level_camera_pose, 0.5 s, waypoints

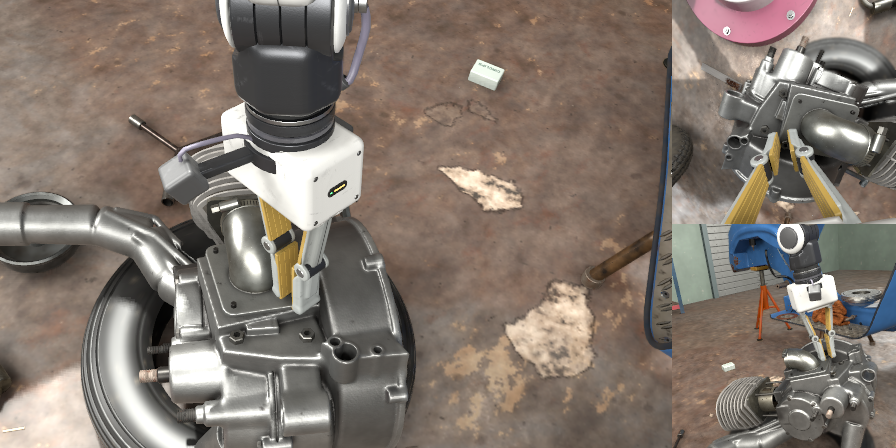R 19 531 333, 8 99 -14, -68 16 71, 14. Camera 871, 8 79 60, 99 -10 0
R505633333508599486432516571014

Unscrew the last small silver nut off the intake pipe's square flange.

R504633335513598486486516598018
